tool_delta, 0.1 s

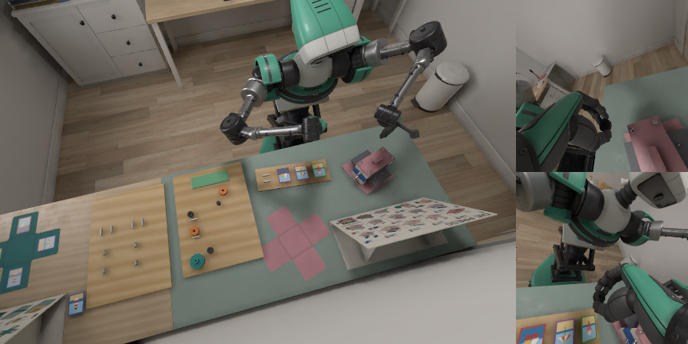R 167 817 545, 0 100 0, 38 0 92, 16, tips 15 32 124, 25 62 125, 6 63 125, -10 43 56, -22 42 51. L 485 848 573, 0 100 -1, -72 0 -69, 17, tips 15 -30 124, 24 -63 125, 6 -61 125, -10 -43 56, -22 -42 51. Base. Camera 1021, -3 90 43, 100 4 0

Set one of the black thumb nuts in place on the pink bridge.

R495505500500500500485t502521493i498490496m500489495r500499500l500500500 L506504503500500500485t502484495i499508497m500507497r500501500l501500500 B500500500
